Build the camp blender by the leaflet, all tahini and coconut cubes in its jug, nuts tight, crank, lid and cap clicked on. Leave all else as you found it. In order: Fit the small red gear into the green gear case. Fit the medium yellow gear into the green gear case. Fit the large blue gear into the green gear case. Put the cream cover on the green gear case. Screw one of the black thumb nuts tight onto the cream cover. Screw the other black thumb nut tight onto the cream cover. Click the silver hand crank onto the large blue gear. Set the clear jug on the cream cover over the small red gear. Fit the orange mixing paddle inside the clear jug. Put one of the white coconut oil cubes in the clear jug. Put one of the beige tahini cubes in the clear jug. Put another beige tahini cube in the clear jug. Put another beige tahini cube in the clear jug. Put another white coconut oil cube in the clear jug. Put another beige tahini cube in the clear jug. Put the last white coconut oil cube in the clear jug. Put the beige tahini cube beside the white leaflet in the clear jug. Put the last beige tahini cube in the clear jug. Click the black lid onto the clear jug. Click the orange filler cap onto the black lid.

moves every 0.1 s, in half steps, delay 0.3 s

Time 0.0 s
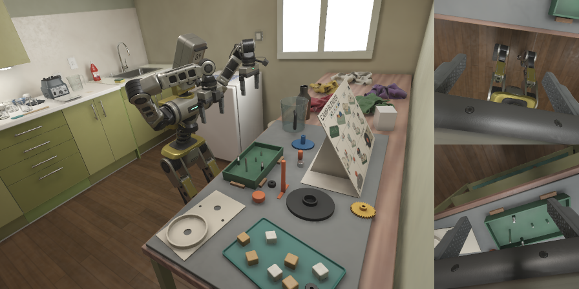C528 R487601505500600500564500577110e418559489 L534594561500600500436500423110e531554631

hold
R500496500 L500496500
R500482500e500482500 L500482500e500482500
R500466500e500464500 L500466500e500464500
R500454500e500456500 L500454500e500456500
R500448500e501456502 L500448500e499456498
R500450500e501456502 L500450500e499456498
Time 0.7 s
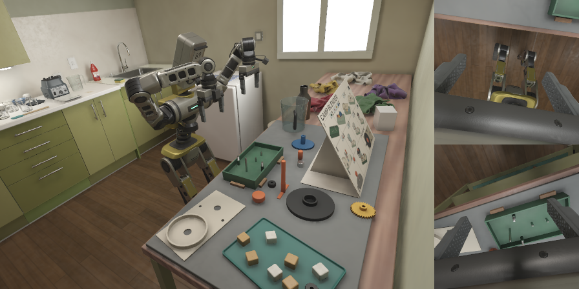C528 R487597505500600500564500577110e418556489 L534590560500600500436500423110e531550631

R500456500e500456500 L500456500e500458500
R500458500e500458500 L500458500e500458500
R500460500e500458500 L500460500e500458500
R500464500e499460498 L500464500e501460502
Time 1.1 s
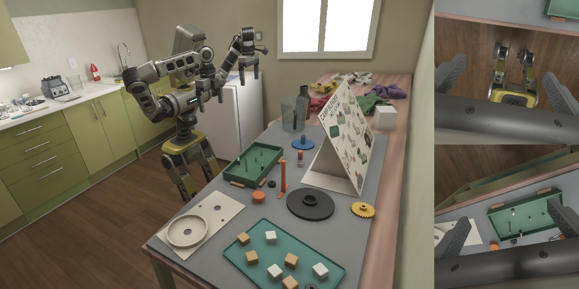C528 R487588505500600500564500577110e418548489 L534580561500600500436500423110e531543631

R500476500e498464497 L500476500e502464503
hold
hold
R500500500 L500500500
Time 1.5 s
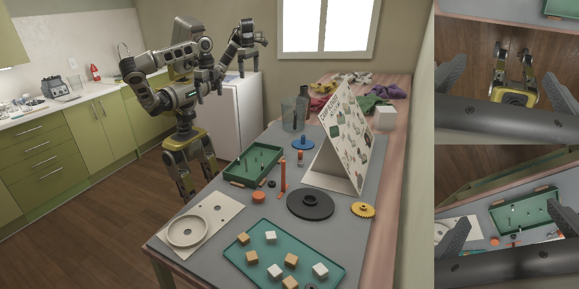C528 R487579505500600500564500577110e418537489 L534571561500600500436500423110e531532631

hold
hold
B500500502
B500500513
